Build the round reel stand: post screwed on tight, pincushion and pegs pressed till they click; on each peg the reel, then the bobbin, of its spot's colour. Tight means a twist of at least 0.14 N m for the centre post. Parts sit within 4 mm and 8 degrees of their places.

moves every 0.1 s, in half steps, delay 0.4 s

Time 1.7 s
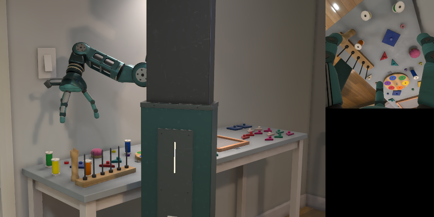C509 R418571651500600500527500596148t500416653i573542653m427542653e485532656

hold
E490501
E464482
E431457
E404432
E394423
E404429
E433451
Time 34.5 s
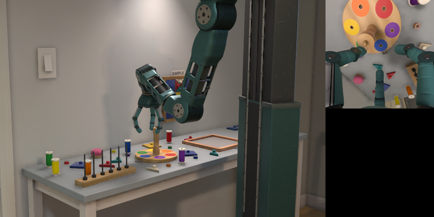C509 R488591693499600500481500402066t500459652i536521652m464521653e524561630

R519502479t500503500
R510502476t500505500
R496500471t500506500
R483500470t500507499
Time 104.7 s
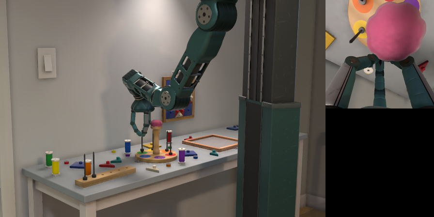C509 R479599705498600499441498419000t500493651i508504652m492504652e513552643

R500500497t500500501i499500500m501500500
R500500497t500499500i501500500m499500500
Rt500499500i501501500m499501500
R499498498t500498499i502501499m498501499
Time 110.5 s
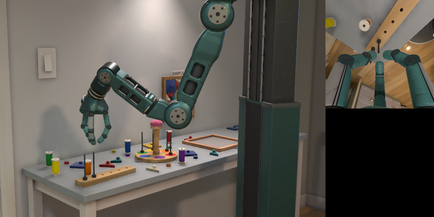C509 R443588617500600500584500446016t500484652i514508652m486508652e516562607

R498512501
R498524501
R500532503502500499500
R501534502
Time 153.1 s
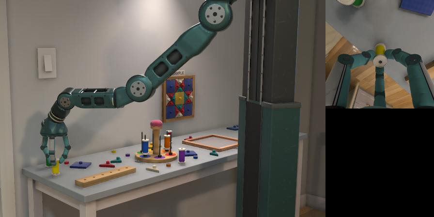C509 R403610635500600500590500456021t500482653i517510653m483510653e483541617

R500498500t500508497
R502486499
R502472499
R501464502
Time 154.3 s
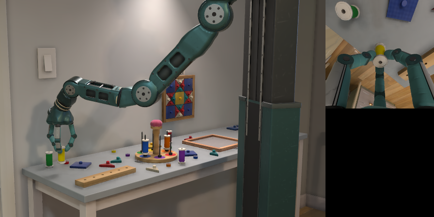C509 R411598644499600500587501450019t500483652i516509652m485509652e491547619

R570458568502532499500
R572458567499534498500
R575458567499534498500
R575458567500536497500
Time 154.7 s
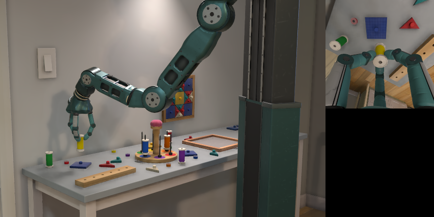C509 R426590660499600500575501434019t500483652i516509652m485509652e499552625

R575460564500536497500
R576464566502536499500
R578468567502536499500
R578472567499534498500
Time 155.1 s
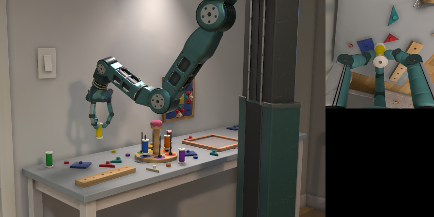C509 R442581674499600500556500417019t500483652i516509652m485509652e504553630

R579474569499532498500
R579478569502528499500
R579482569502528499500
R579486569500526500500
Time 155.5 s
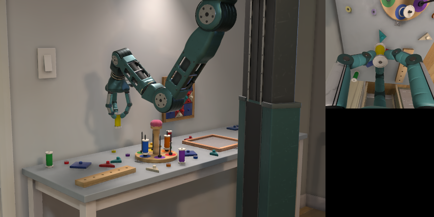C509 R459574689500600500532500405019t500483652i516509652m485509652e508553637

R578490567500524500500
R567496560502518499500
R554500552500514497500
R537504535500510500500
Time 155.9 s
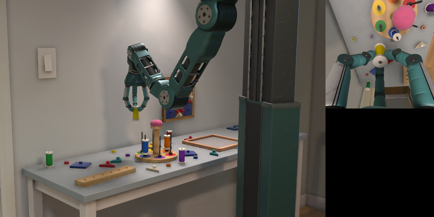C509 R477570704499600500511500401019t500483652i516509652m485509652e513551645

R522504521500506500500
R510504510
R502500503502502499500
hold
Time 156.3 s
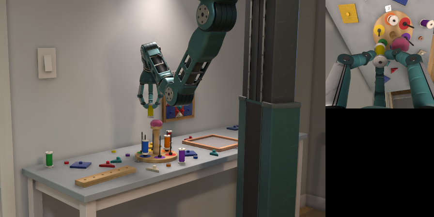C509 R489570715499600500500500400019t500483652i516509652m485509652e517550651

hold
R499514498498500501500
R499530498497500502500
R500546497
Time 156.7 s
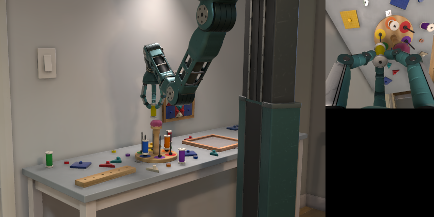C509 R490570716500600500498500400019t500483652i516509652m485509652e518549652

R500552497498500501500
R500546497
R500534500
R500532500
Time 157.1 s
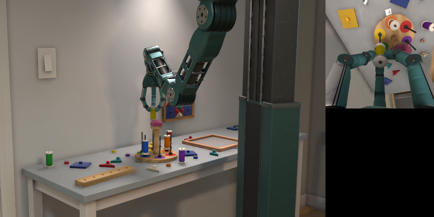C509 R490576716499600499498499400019t500483652i516509652m485509652e519551650

R500536500
R500550500
R499562498t500506497i492495496m509496496
R499564498t500502499i497498499m503499499
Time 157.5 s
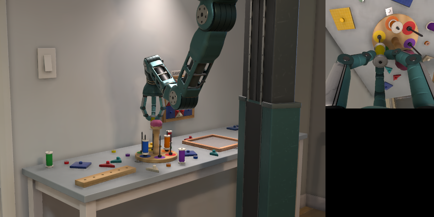C509 R490585716499600498498498400019t500483652i516509652m485509652e521553647

R500558500t500499500i501500500m499500500
R502544499t500499500i501501500
R502526499t500498500i502501500m499501500
R500512500t500498500m498501500
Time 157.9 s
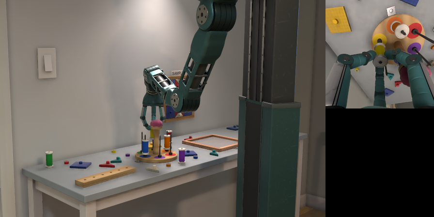C509 R490597716499600498498498400020t500483652i516510652m485509653e522555644

Rt500495500i504502500m495503500
Rt500495500
Ri502501500
R500498500
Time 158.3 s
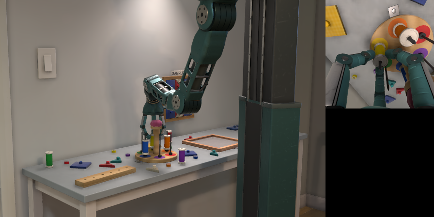C509 R490603716499600498498498400024t500481652i518511652m483510653e523556643

R500486500
R503468500500502500500t500501500i499499500m501499500
R520448503500512500500t500503499i496498498m505497498
R542436507500522500500t500501500i499499500m501499500
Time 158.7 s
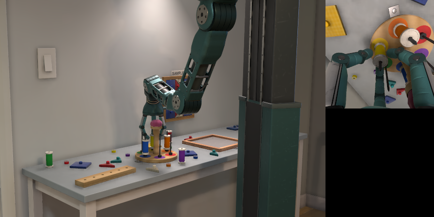C509 R490604716499600498498498400033t500476652i521512652m479512653e523556643

R568444506502530499500t500502499i497498499m504498498
R590462499502534499500t500500501i501501501m499501501
R600490488499536498500
R600514478499536498500m498501501
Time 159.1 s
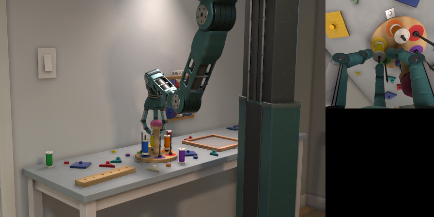C509 R494594717498600499489498401028t500477652i519511651m481511652e524556644

R593536468500534497500
R584552460500534497500
R571562454500532497500
R560566453500528497500
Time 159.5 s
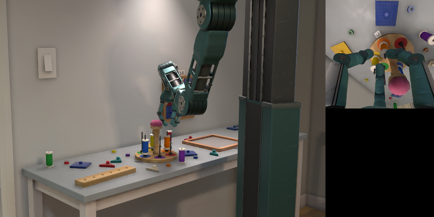C509 R515590715498600500464499407029t500477653i520511652m480511653e531559642

R545564456499522498500
R532556462500518500500
R517542473500512500500
R508528484499506498500
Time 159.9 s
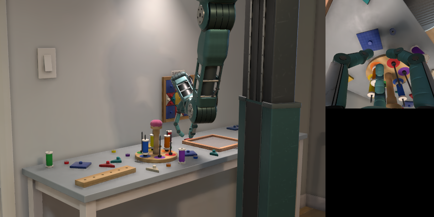C509 R531603705500600500443500418030t500477653i520511652m480512653e538564630

R504514495
hold
hold
R499500498
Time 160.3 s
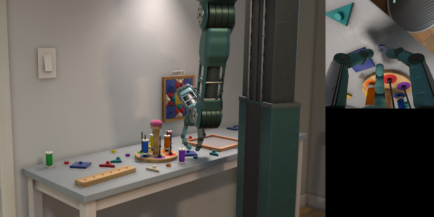C509 R535612699500600500435500424030t500477653i520512652m480512653e540566623

R499502498
R500508497501502502500
R502516496
R502524499
R500526500
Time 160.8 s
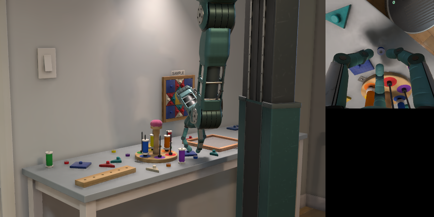C509 R536613699500600500435500424030t500477653i520512652m480512653e540566622

R500524500
R500518500t500503500i498499500m503498500
R500510500t500506500i496498500m505497500
R500504500
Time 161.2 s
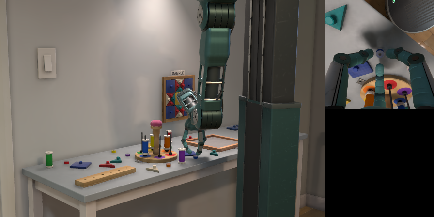C509 R536617698499600500434500425030t500477653i520512652m480512653e541566621

Rt500506500i496498500m505497500
Rt500506500i496498500m505497500
Rt500506500i496498500m505497500
R500504497t500502498i497498498m503498498
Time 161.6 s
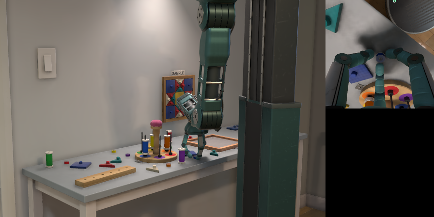C509 R536620699499600501434500425023t500481653i518510652m483510653e541566621

Rt500505497i493496496m507496496
R500506497499500498500t500508495i489494494m511494493
Rt500509496i489494494m512493494
Rt500508496
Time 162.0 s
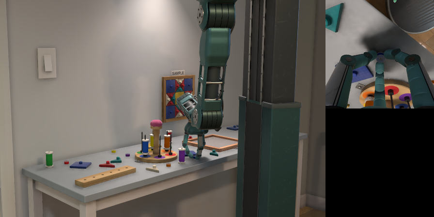C509 R536620699499600501434500425017t500485654i516509653m486508654e541566621

R500500497
R500490497m511494494
R500476500
R500466500
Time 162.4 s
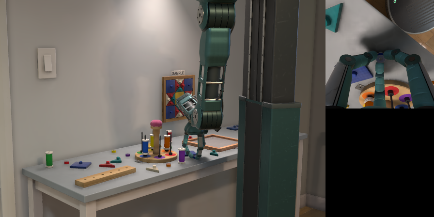C509 R536620699500600501434500424015t500486652i515509652m486508652e541566621

R496460498500498500500
R485456489500490500500
R472452481500482500500
R455446471500474500500
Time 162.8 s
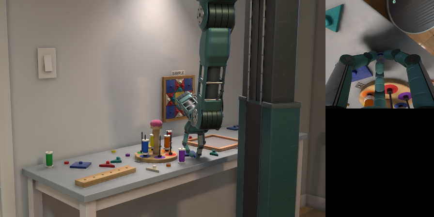C509 R536617698500600500434500425015t500486652i515509652m486508652e540566621

R443440465500470500500
R434438463498468501500
R427438466498468501500
R423440471498468501500
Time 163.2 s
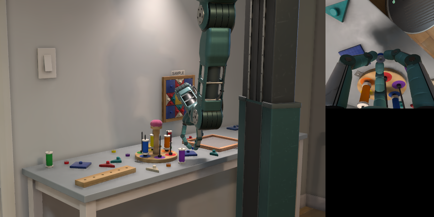C509 R531607695500600501442501419015t500486652i515509652m486508652e540566619

R421444475500468500500
R416448482500468500500
R410454488498468501500
R408468499498468501500
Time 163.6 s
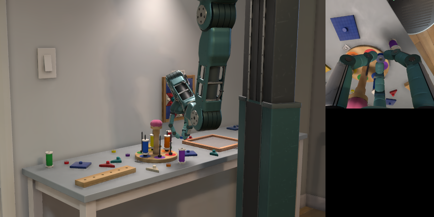C509 R517594688500600501463501407015t500486652i515509652m486508652e537566619

R410484512498470501500
R427502522498474501500
R448518527501478502500
R470524519501486502500
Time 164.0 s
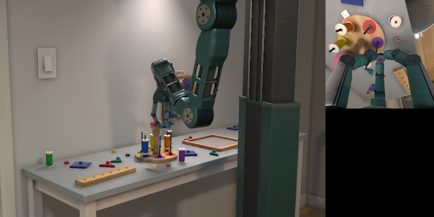C509 R498583684500600501486501401015t500486652i515509652m486508652e528564625

R487520512501492502500
R496512505
hold
Ri489494494m511495494
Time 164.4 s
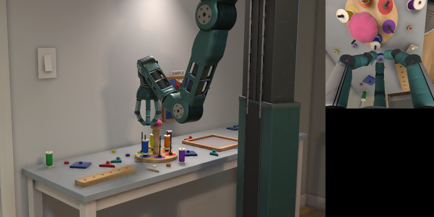C509 R484584689500600500505500400015t500486652i515509652m486508652e523561630

Rm511495494
R500502500m511495494
R501512502m512495495
R501524502498500501500m512495495
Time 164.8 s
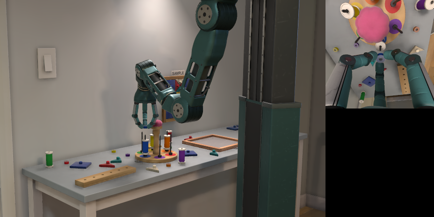C509 R483587690500600501507501400015t500486652i515509652m486508652e523561629

R501528502m512495495
R500528500t500505497i492496496m509496495
R500528500t500502499i497498499m503499498
R499528498t500499500i501500500m499500500
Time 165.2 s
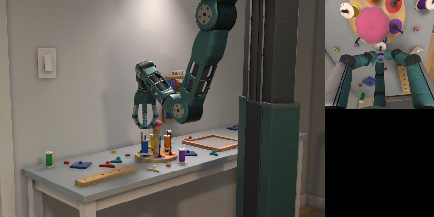C509 R483588690500600501507501400015t500486652i515509652m486508652e524562629

R500524500t500499500m499501500
R500520500t500498500i501501500m499501500
R502512499t500498500i502501500m498501500
Rt500497500i503502500m497502500
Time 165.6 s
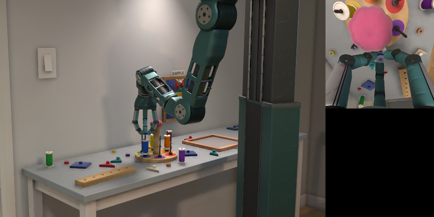C509 R483594690499600500507500400016t500485652i515509652m486508652e525562627

Rt500496500
Ri501500500
R500498500t500498500
R500490500
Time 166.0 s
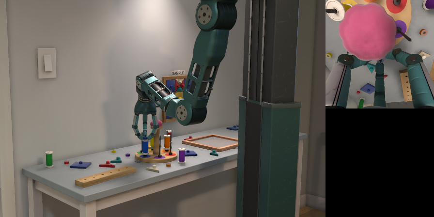C509 R483598690499600500507500400021t500483652i518510652m484509653e526563626

R499478498t500499500
R495464489
R490460475t500497500i502501500m497502500
R483470456t500494500i505503500m495503500
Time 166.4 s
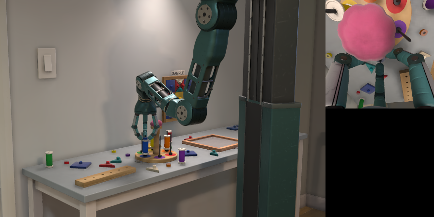C509 R483598690499600500507500400026t500479652i519511652m482511653e526563626

R475486441500498500500
R474500440499496498500
R480508448499494498500
R483510463
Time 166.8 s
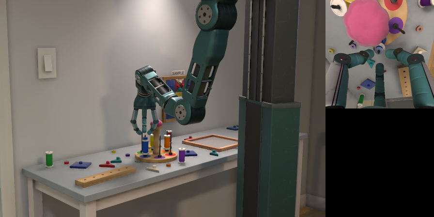C509 R481591686499600500507500400029t500477652i520511652m480511653e525563626

R490508475500496500500
hold
R498500497
hold
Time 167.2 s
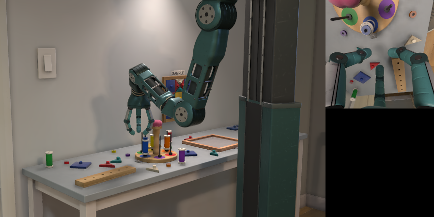C509 R476591674500600500510500401038t500473652i524514652m477513653e525564621

hold
hold
B497500506
B493500517
B488500531
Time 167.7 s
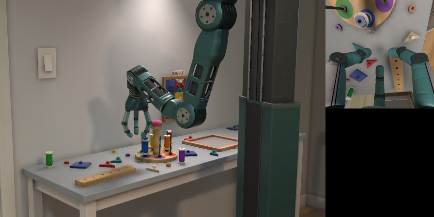C509 R475591672500600500512500401038t500473652i524514652m477514653e525564620

B484499543
B479499553
R502500499 B476499561
B473498567
R500500500 B471498573
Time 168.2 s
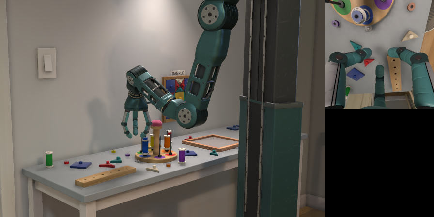C509 R475591668500600500518500402038t500473652i524514652m477514653e529564618

B470498575
B469498577
R500500500 B470498576
B471498573
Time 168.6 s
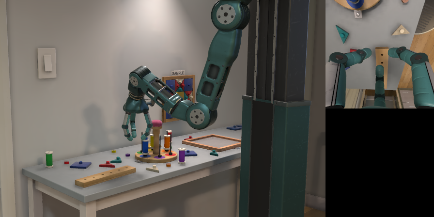C509 R476591654500600500536500407038t500473652i524514652m477514653e539564616

B473498567
B476498560
B480499550
B484499540
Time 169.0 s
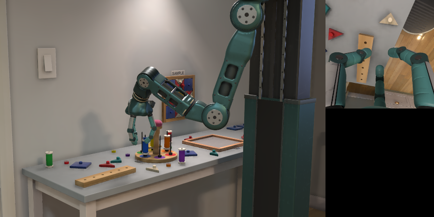C509 R481591638499600500557501418038t500473652i524514652m477514653e551564615

R498500500 B488499530
B493499518
B496499506
R498500500 B491499496
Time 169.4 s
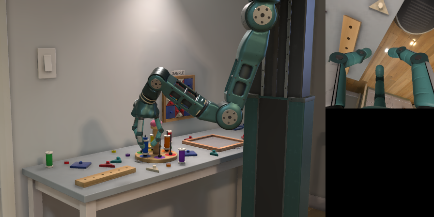C509 R487591627499600500570501429038t500473652i524514652m477514653e559564617

B479500490
B466500482
R507498511498500500500 B455501477
B446501473
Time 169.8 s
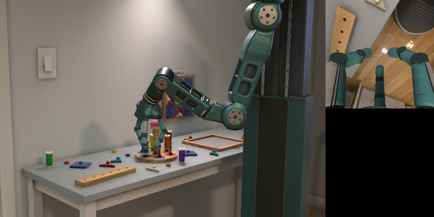C509 R489591625499600500573501432038t500473652i524514652m477514653e562564619

B440501471
B438501470
B438502470
B440502471
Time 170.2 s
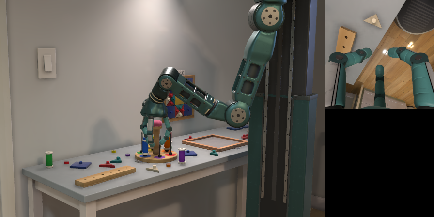C509 R498592644500600500570500428038t500473652i524514652m477514653e571564636

B446501475
B455501479
R498500496 B466501483
B479501489
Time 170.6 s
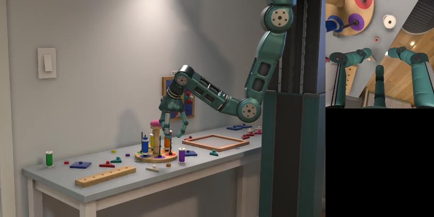C509 R514592674500600500563500423038t500473652i524514652m477514653e586564660

B492500497
hold
hold
hold
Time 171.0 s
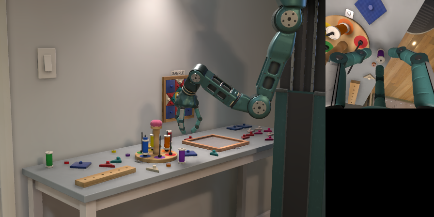C509 R527591694499600499559500419038t500473652i524514652m477514653e596564673

hold
hold
R500500500
hold
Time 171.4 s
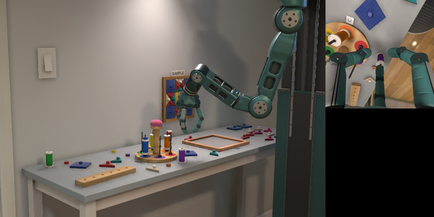C509 R527592694500600500558500419038t500473652i524514652m477514653e596564673

hold
hold
R497490492
R492484479500498500500
